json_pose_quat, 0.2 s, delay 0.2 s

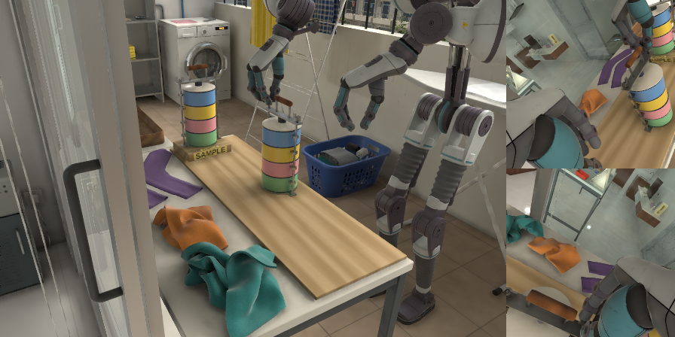R 726 -61 273, -13 1 -99, 99 -9 -13, 0, tips 21 48 153, 33 67 155, 8 66 154. L 671 243 286, 0 0 -100, -86 50 0, 14, tips 22 -41 154, 34 -75 155, 9 -75 154. Base. Camera 1352 904 621, -46 -77 -45, -86 51 1
{"right": {"position": [0.726, -0.061, 0.273], "rotation": [0.048, -0.736, -0.674, 0.041], "gripper": 0.000, "thumb": [0.021, 0.048, 0.153], "index": [0.033, 0.067, 0.155], "middle": [0.008, 0.066, 0.154]}, "left": {"position": [0.671, 0.243, 0.286], "rotation": [0.001, -0.499, 0.867, -0.001], "gripper": 0.014, "thumb": [0.022, -0.041, 0.154], "index": [0.034, -0.075, 0.155], "middle": [0.009, -0.075, 0.154]}, "base": [0.000, 0.000, 0.000]}

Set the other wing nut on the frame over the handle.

{"right": {"position": [0.721, -0.060, 0.271], "thumb": [0.023, 0.064, 0.148], "index": [0.032, 0.060, 0.152], "middle": [0.008, 0.058, 0.150]}, "left": {"position": [0.672, 0.243, 0.286], "thumb": [0.022, -0.040, 0.154]}}
